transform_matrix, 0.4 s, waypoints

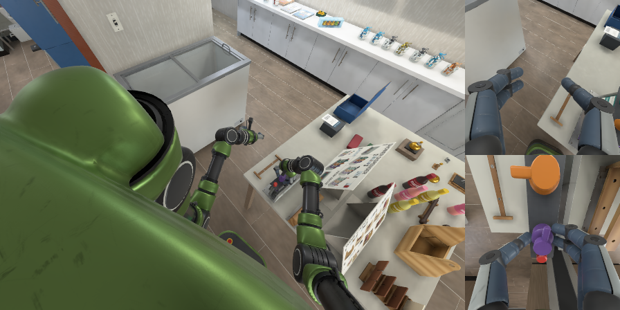R 528 79 171, -1 -1 -100, -6 -100 1, 29, tips 0 -24 144, 12 23 145, -12 22 145. L 576 332 306, 72 27 -64, 35 -94 0, 61, tips 0 39 145, 12 -38 147, -12 -38 146. Base. Camera 85 45 1008, 39 33 -86, 65 -76 0
right matrix: 0.998 -0.059 -0.012 0.528 -0.060 -0.998 -0.008 0.079 -0.011 0.009 -1.000 0.171; gripper: 0.029; thumb: 0.000 -0.024 0.144; index: 0.012 0.023 0.145; middle: -0.012 0.022 0.145
left matrix: 0.600 0.349 0.720 0.576 0.223 -0.937 0.268 0.332 0.768 -0.001 -0.640 0.306; gripper: 0.061; thumb: 0.000 0.039 0.145; index: 0.012 -0.038 0.147; middle: -0.012 -0.038 0.146
base: 0.000 0.000 0.000

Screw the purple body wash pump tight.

right matrix: 0.722 -0.692 0.000 0.529 -0.692 -0.722 0.001 0.079 -0.001 0.000 -1.000 0.171; gripper: 0.031; thumb: 0.000 -0.028 0.145; index: 0.012 0.020 0.147; middle: -0.012 0.020 0.147
left matrix: 0.600 0.349 0.720 0.576 0.223 -0.937 0.269 0.332 0.768 -0.001 -0.640 0.306
